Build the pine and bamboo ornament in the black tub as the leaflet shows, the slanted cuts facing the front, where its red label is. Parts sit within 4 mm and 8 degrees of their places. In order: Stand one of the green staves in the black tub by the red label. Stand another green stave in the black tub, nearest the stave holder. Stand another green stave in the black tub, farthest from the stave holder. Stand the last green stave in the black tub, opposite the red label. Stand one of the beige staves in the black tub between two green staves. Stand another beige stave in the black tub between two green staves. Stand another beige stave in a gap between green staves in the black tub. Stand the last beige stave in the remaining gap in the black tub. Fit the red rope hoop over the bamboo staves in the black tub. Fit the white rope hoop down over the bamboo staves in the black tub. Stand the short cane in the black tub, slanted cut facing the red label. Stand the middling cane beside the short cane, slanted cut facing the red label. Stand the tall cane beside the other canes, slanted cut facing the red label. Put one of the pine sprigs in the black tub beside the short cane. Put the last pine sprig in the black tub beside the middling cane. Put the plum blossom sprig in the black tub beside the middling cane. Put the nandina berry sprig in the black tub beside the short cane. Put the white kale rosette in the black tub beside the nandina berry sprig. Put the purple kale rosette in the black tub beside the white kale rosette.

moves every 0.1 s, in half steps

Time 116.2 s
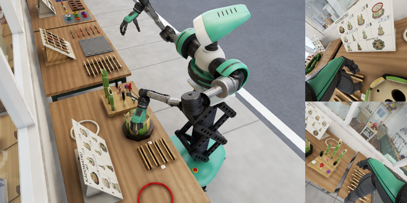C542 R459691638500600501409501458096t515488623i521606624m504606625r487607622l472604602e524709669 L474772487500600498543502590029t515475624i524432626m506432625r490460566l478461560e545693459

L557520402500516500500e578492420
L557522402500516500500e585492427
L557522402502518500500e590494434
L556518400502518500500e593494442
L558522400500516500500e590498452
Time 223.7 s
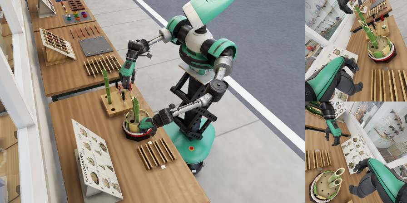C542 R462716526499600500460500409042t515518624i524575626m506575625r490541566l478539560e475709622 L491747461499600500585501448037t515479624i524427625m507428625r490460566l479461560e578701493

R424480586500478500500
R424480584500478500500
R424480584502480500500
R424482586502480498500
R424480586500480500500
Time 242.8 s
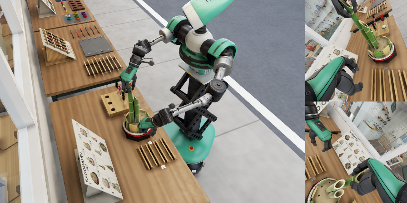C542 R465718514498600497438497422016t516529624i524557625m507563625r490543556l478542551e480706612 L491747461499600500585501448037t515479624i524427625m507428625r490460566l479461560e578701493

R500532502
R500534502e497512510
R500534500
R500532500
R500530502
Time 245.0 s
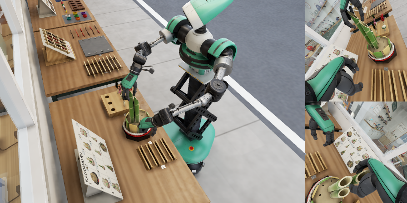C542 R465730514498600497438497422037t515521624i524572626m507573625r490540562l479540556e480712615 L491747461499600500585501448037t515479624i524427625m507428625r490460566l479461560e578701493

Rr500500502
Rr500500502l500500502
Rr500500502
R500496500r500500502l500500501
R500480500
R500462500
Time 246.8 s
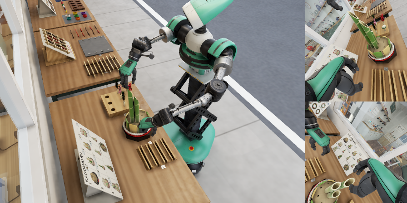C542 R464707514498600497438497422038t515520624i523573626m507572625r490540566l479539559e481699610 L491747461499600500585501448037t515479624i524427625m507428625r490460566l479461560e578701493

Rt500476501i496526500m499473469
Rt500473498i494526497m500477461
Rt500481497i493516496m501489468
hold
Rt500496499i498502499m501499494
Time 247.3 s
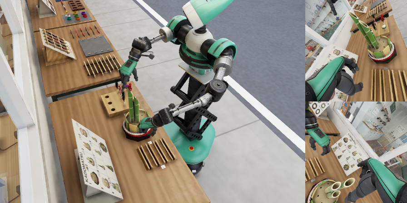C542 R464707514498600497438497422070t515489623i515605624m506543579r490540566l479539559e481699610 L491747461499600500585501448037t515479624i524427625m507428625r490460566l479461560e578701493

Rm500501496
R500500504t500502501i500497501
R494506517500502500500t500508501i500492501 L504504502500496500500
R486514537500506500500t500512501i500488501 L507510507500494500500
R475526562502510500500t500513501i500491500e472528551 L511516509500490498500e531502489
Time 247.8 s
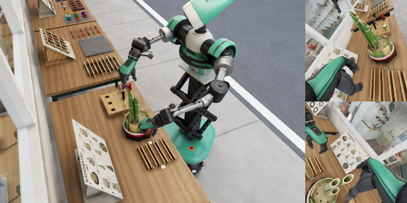C542 R463709519498600497436496423056t515497624i515592627m506544575r490540566l479539559e479701613 L492749462499600500587501450037t515479624i524427625m507428625r490460566l479461560e580702493

R469534579502512500500i500495499e468536567 L513518512500488500500
R464540590502514498500i500493499e469540579 L517520514500486500500
R461540594500516498500t500503498i500490499 L520526516500484500500
R461542596502516498500t500508499i500491500 L524532519500480500500
R463544596502516498500t500510500 L528536519500478500500
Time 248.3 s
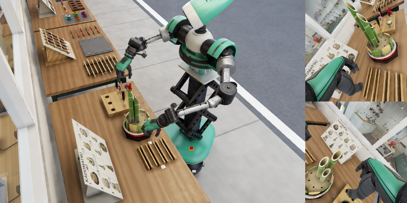C542 R453720542498600498426497432038t515509624i515580625m506544575r490540566l479539559e472711633 L496756466499600499593500464037t515479624i524427625m507428625r490460566l479461560e592703490

R463544596502516498500t500504500i500494500m500500499 L528536521500478500500
R463542596502514498500i500499500 L528536521500478500500
R461542596502514498500t500501500i500498500 L526536523502478500500
R461542594502516500500t500502500i500502500e504514593 L526536521502476500500
R461544594502516500500 L528538521500476500500
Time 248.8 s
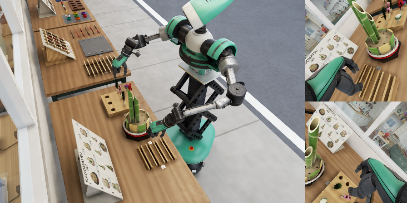C542 R444731567498600499418498443033t515513624i515578625m506544574r490540566l479539559e471719656 L503765471500600499599500484037t515479624i524427625m507428625r490460566l479461560e605705490

R463542594502516498500 L528536521500478500500
R463542596502514498500t500501500 L526534521500480500500
R463542594502514498500 L522530517500482500500
R461544594502516500500 L519526514500484500500
R464544586502514500500 L515522512500486500500
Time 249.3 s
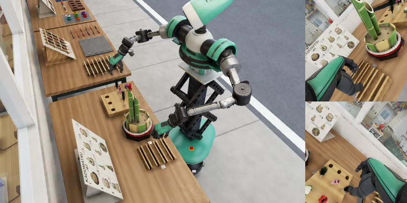C542 R434742591499600500411499455032t515514624i515579625m506544574r490540566l479539559e477719679 L509773476500600499600500501037t515479624i524427625m507428625r490460566l479461560e613705490

R472548567502510500500 L511516509500490500500
R483552542500508498500 L509512507500492500500
R492546521 L507510505
R497532508e507496511 L506508503500496500500
R500516500
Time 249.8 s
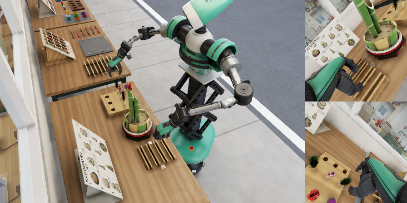C542 R431753599500600501409501459032t515514624i515579625m506544574r490540566l479539559e481718689 L511776477500600499600500506037t515479624i524427625m507428625r490460566l479461560e615705491

hold
hold
hold
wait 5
R500514500
R500528500500500502500
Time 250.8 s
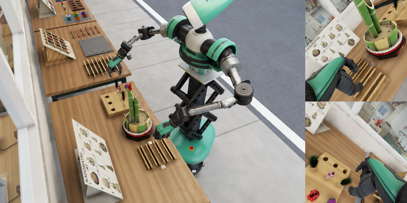C542 R431754599500600501409500459032t515514624i515579625m506544574r490540566l479539559e481718689 L511776477500600499600501507037t515479624i524427625m507428625r490460566l479461560e615705491

R502540502
R502542502
R500536500
R500526498
R500512500
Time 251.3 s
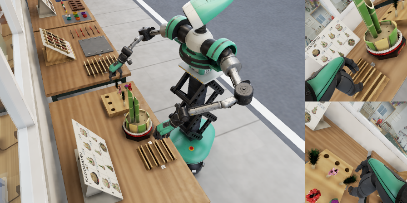C542 R431763599499600501409500459032t515514624i515579625m506544574r490540566l479539559e483720690 L511776477500600499600500507037t515479624i524427625m507428625r490460566l479461560e615705491

hold
R500500500
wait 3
Rt500505500i500495500
hold
Rt500505500i500495500
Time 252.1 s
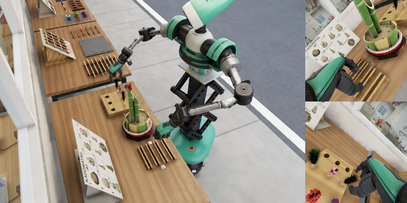C542 R431764599499600501409500458027t515518624i515576625m506544574r490540566l479539559e483720690 L511776477500600499600500507037t515479624i524427625m507428625r490460566l479461560e615705491

Rt500504500i500495500
Rt500504500i500495500
Rt500504500i500495500
Rt500501500i500499500
Rt500505499i500495499r500500499
Rt501509498i501490498m500500497r500500497l500500498
Rt501511497i501488497l501500497
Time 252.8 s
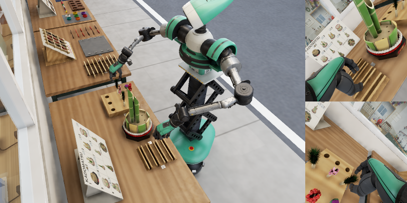C542 R431764599499600501409500458020t515522624i515571625m506543572r490540564l479539558e483720690 L511776477500600499600500507037t515479624i524427625m507428625r490460566l479461560e615705491

Rm500500497r500500497
Rt500512498i501488497m500500497r500500497l501501497
Rm500500497r500500497
Rm500500497r500500497l500500498
Rt501512498m500500497r500500497l500500498
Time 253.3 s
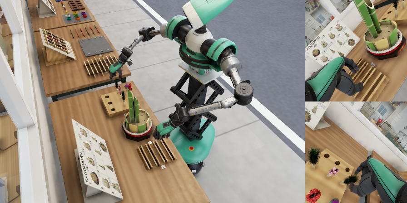C542 R431764599499600501409500458020t515522624i515570625m506544567r490540560l479540554e483720690 L511776477500600499600500507037t515479624i524427625m507428625r490460566l479461560e615705491

R500488500
R500470500m501500497r500501498l500501498
R500450500
R502436500
R502438500m500501499r499501499l500501499
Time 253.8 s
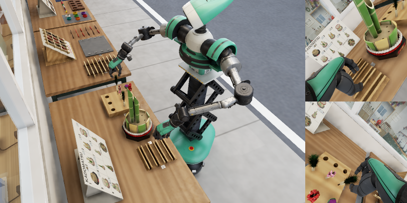C542 R431755599499600501409499459020t515522624i515570625m507544564r491541557l479540552e482718690 L511776477500600499600500507037t515479624i524427625m507428625r490460566l479461560e615705491

R500456502
R500474500
Rr500502499
hold
hold
hold
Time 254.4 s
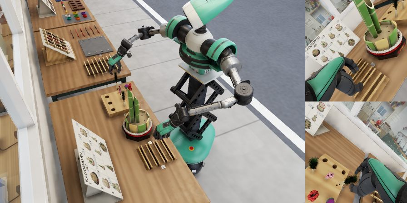C542 R431749599499600501409500459020t515522624i515570625m507544563r490543556l478541551e481717689 L511776477500600499600500507037t515479624i524427625m507428625r490460566l479461560e615705491

R500480498
R499462490500498500500
R493456459500494500500
R488462426500490500500
R489470402500488498500
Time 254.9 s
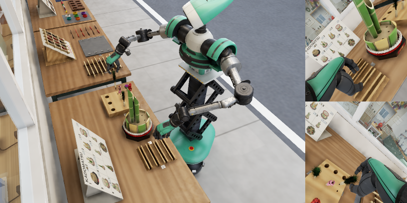C542 R429741589499600500411500454020t515522624i515570625m507544563r490543556l478541551e477718680 L511776477500600499600500507037t515479624i524427625m507428625r490460566l479461560e615705491

R496476393500486500500
R512482393500486500500
R530484397498486500500e484498414
R546488401498486500500e491496422
R553490405498486502500
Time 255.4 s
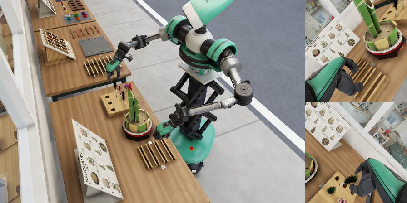C542 R435737562501600501418501443020t515522624i515570625m507544563r490543556l478541551e472719656 L511776477500600499600500507037t515479624i524427625m507428625r490460566l479461560e615705491

R559492406498486502500
R561496408500486500500
R563498409500486500500
R562498412500486500500
R557498420498488500500
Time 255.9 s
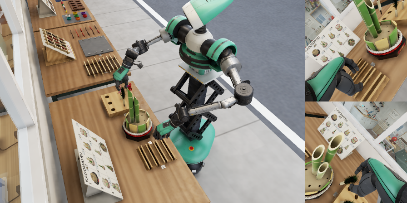C542 R451736539500600501425501434020t515522624i515570625m507544563r490543556l478541551e474719636 L511776477500600499600500507037t515479624i524427625m507428625r490460566l479461560e615705491

R550498431498490500500
R536498452498492500500
R523500470
R510498487
hold
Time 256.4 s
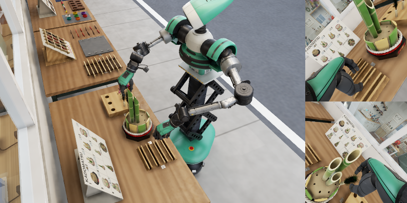C542 R458736529500600500428500430020t515522624i515570625m507544563r490543556l478541551e477718626 L511776477500600499600500507037t515479624i524427625m507428625r490460566l479461560e615705491

hold
R500500502
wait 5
R507508495
R511516489
R514524487502500500500
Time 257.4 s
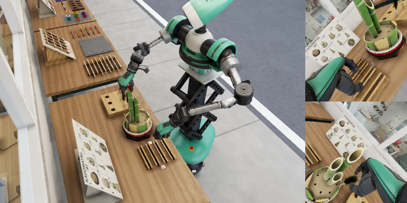C542 R459737528501600500428500430020t515522624i515570625m507544563r490543556l478541551e477719625 L511776477500600499600500507037t515479624i524427625m507428625r490460566l479461560e615705491

R509526491e502504498
R505524494
R500516500
R500510502
hold
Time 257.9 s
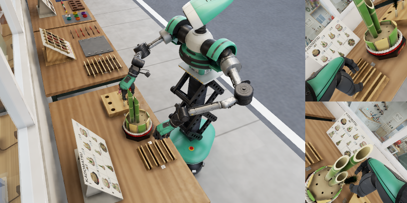C542 R460742527500600501428501430020t515522624i515570625m507544563r490543556l478541551e478720625 L511776477500600499600500507037t515479624i524427625m507428625r490460566l479461560e615705491

hold
hold
R500506500
R498514502
R498518502
R500518502
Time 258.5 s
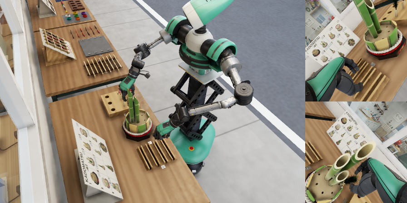C542 R460745527500600501428501430020t515522624i515570625m507544563r490543556l478541551e478721626 L511776477500600499600500507037t515479624i524427625m507428625r490460566l479461560e615705491

R502520500
R502522500
R502520498500500502500
R500518500
R502512500
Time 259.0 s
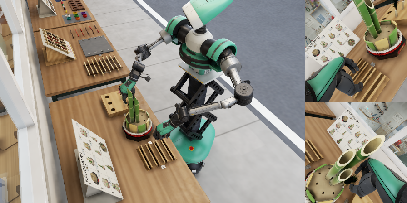C542 R460750527500600501428500430020t515522624i515570625m507544563r490543556l478541551e479724627 L511776477500600499600500507037t515479624i524427625m507428625r490460566l479461560e615705491

hold
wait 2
Rt500509498i501492498
Rt500503500i500497500
Rt500499500i500501500
Rt500499500i500501500
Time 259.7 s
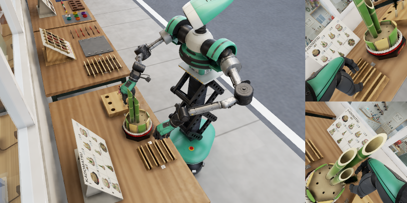C542 R460751527500600501428500430022t515521624i515572625m507544563r490543556l478541551e479724627 L511776477500600499600500507037t515479624i524427625m507428625r490460566l479461560e615705491

Rt500498500i500501500
Rt500498500i500502500
Rt500498500i500502500
Rm500500502r500499501l500499501
Ri500501500m500499506r500499502l501498503
Rm500498507r500498506l501498505
Ri501501500m499499507r500499504
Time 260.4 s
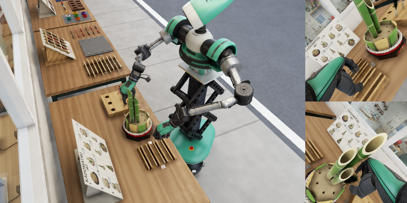C542 R460751527500600501428500430025t514518624i514574625m507543569r490541559l479539554e479724627 L511776477500600499600501507037t515479624i524427625m507428625r490460566l479461560e615705491

Rm499500505
Ri500501500r500498503l500500502
hold
Rr500499503l500500502 Lt499503501i499495502m499504498
Rl500500502 Lt499513502i497484502m498517487
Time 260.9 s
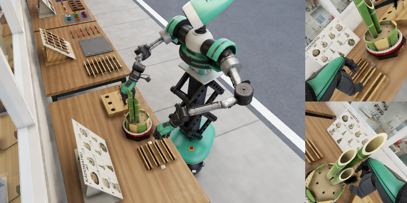C542 R460751527500600501428500430026t514518624i515575625m506543573r490539564l479539558e479724627 L511776477500600499600500507038t515480624i524426626m506429625r490460566l479461560e615705491

Rm500501501 Lt500524500i494476500m499526469
Rr500501501 Lt500527498i493475497m501522461
Rm500500501r500501501 Lt500520497i494484496m501511469
Lt500510498m501503484
Lm500501494
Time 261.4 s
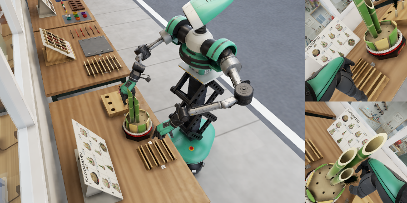C542 R460751527500600501428500430026t514518624i515576625m506543574r490540566l478539559e479724627 L511776477500600499600501507069t515511623i515398625m506457579r490460566l479461560e615705491

Lm500499495
R500496500 L500498504t500498501i500502501
R500478500 L494496519502498500500t500492501i500507500
R500458502 L487492541502496500500t500488501i500510500
R499440512 L478486570502494500500t500487501i500510500
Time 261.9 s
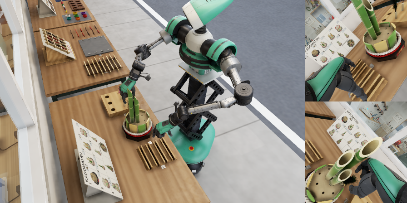C542 R460747527500600501428500430026t514518624i515576625m506543575r490540566l478539559e478722626 L510775481500600500600501508059t515506624i515407626m506456574r490460566l479461560e615705491

R495436528 L473482592502492500500i500511500e480500498
R485456561 L468482603504492500500i500511500e472502497
R478482590 L466482607504492500500t500497498i500503499
R474502608e479512598 L465482609504490498500t500492499i500503499
R473504610 L465478609504490498500t500490500i500502500
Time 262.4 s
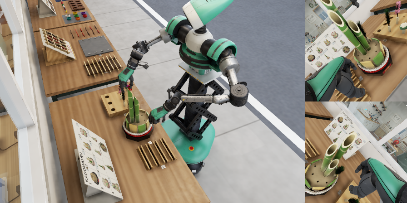C542 R456738544499600500428500430026t514518624i515576625m506543575r490540566l478539559e474722640 L502771506499600502599500516041t515493624i515418625m506456574r490460566l479461560e608707490

R475504610 L462478604504490500500t500497500i500508500l500500499
R475502610 L454476601504490500500t500499500i500501500l500501500
R475502610 L445472594504490500500t500499500i500501500l500501500e414514510
R473502610 L435468589504490500500t500497500i500497500l500500501e403508517
R474504608 L428466580504490500500l500499500e401506525
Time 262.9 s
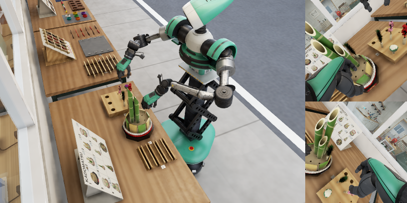C542 R450739572499600500428500430026t514518624i515576625m506543575r490540566l478539559e474722668 L489764531498600506597500525033t515487624i515422625m506456574r490460566l479461560e588711492

R476502608 L421462574504490502500e400504533
R476502608 L418462567504490502500
R475502610 L414460565504490502500
R476502608 L414460563504490502500
R476500608 L414460563504490502500
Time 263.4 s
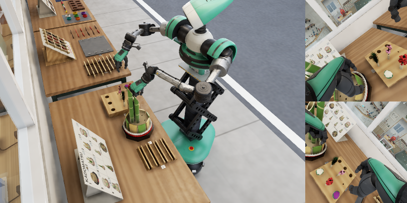C542 R444740597500600501428500430026t514518624i515576625m506543575r490540566l478539559e484710696 L470756547497600509595500533032t515486624i515421625m506456574r490460566l479461560e562711503

R476500608 L416460563504490502500e414480565
R476500604500498500500e570346572 L419464561504492502500e422476568
R479500594e567360546 L432486551502492502500
R481498582e558396525 L447508538502494502500
R485500559e539442512 L472524519
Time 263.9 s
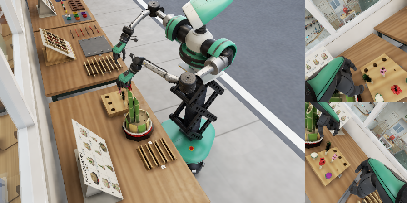C542 R438740625500600501429500430026t514518624i515576625m506543575r490540566l478539559e500678712 L449749563495599511592500540032t515486624i515421625m506456574r490460566l479461560e545708520

R490498535 L489526505
R496500516 L500520498
hold
hold
L500500498
